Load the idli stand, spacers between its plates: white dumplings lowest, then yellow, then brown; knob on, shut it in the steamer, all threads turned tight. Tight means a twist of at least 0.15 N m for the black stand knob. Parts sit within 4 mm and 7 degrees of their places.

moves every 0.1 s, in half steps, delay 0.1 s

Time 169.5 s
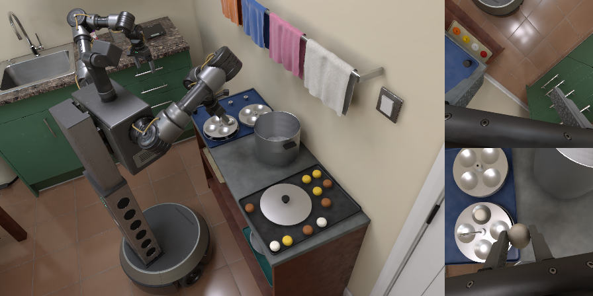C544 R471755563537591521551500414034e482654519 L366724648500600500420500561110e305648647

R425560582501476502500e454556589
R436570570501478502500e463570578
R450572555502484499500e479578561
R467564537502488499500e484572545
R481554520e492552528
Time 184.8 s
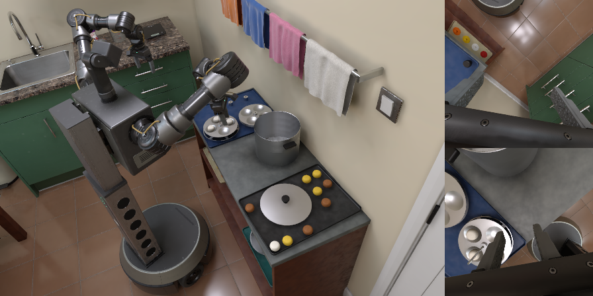C544 R474749550516599498485501401046e489653504 L366724648500600500420500561110e304649646

hold
hold
B500500503
B500500511
B500500522
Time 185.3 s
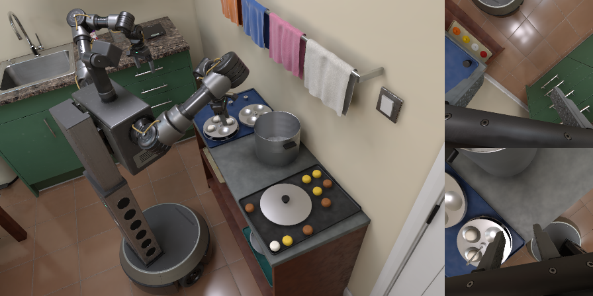C544 R474749551516599498485500401046e489653504 L365724648500600500420500560110e304648646

R499498502 B500500534
R497498503 L496500501 B500500544
L496500501 B500500553
R499500502 B500500561
L498500499 B500500567
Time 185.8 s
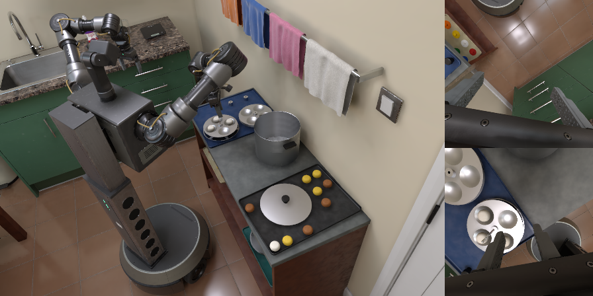C544 R466749570516599500501500400046e488653523 L343724648500600500412500547110e286648638

B500500573
B500500576
B500500578
B500500578
B500500574
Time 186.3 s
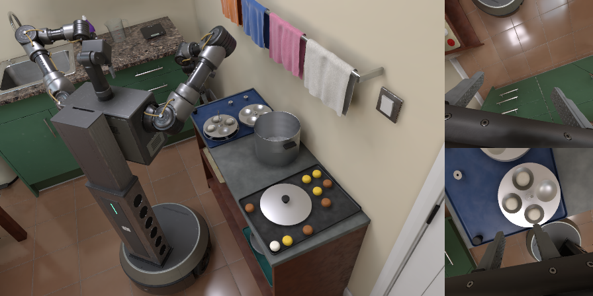C544 R444749599515599505529500404046e479653559 L304724639500600500402500520110e252649614

B500500571
B500500565
B500500558
B500500550
B500500540
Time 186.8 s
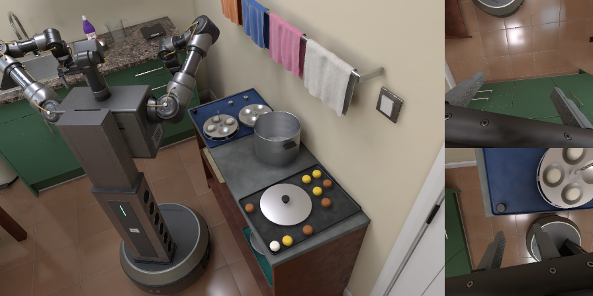C544 R419749618514599508552500415046e462653590 L273724622500600500400500495110e229649584

B500500530
R504500499 L502498501 B500500519
hold
R504500499 L504500501 B508500501
L504500501 B521500499
